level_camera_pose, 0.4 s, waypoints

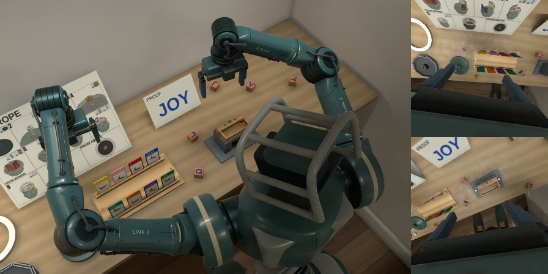R 38 928 781, 0 100 0, 93 0 37, 110. L -360 927 580, -3 100 4, 90 0 44, 110. Base. Camera 1242, -1 84 55, 100 1 0
R509732445500600500593500537110 L410732395497600504590500544110 B500500500

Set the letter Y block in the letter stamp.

L395738372500599510586495551110
